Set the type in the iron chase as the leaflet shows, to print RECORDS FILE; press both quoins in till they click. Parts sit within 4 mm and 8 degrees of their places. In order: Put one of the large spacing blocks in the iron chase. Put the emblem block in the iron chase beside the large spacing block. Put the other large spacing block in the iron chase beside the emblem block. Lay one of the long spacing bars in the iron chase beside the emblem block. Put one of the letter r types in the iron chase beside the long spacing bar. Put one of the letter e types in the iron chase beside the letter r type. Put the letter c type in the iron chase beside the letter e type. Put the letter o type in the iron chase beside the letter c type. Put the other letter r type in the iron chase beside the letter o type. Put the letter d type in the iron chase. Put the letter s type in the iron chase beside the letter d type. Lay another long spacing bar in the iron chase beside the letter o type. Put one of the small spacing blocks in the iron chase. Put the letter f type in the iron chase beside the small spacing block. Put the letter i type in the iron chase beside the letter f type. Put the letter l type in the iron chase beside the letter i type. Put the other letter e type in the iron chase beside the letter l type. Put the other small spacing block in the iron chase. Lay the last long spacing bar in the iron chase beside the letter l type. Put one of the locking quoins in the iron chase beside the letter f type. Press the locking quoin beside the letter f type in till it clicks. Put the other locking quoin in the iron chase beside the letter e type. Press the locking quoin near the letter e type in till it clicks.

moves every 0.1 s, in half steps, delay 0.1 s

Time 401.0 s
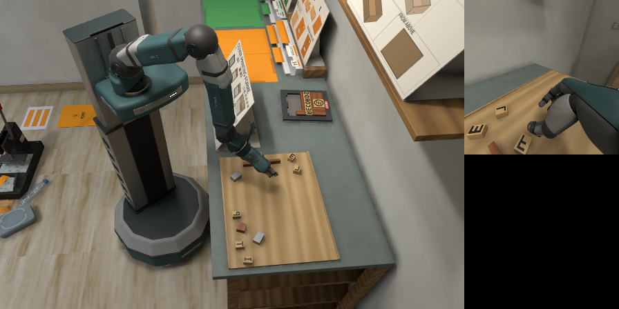C550 R540771459558577526542500409023t515521624i515573626m507544575e482646476

R484538524504502491500
hold
hold
hold
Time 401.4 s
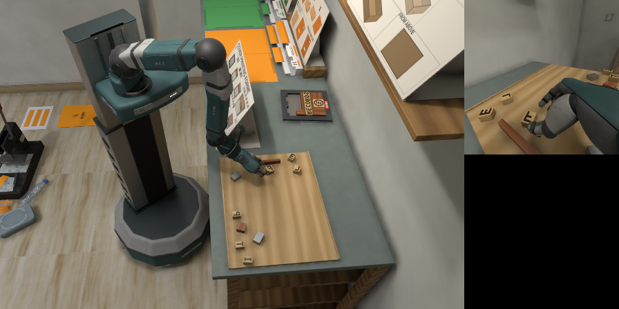C550 R536779465565571528540500408023t515521624i515573626m507544575e486656476

hold
R506508502501500498500
R511516504501500496500
R515520506502500494500
